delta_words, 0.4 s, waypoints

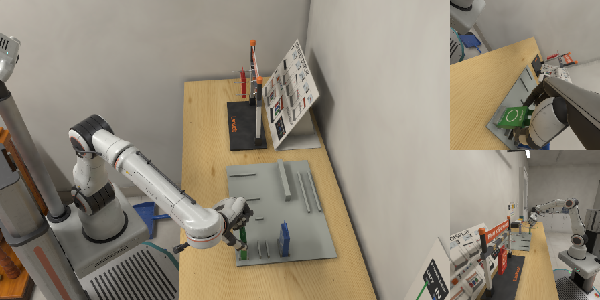R 15 1064 751, 49 87 4, -9 0 100, 32, tips 21 29 176, 21 102 178, 9 61 93, -13 58 83, -30 58 75. Base. Camera 1168, -2 68 73, 100 3 0

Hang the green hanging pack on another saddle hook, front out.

R left 4 up 36 away 27 tipnear 1 cw 1 tipleft 2 close 15t501509498i501491499m500502497r499502497l500501497 B500500500
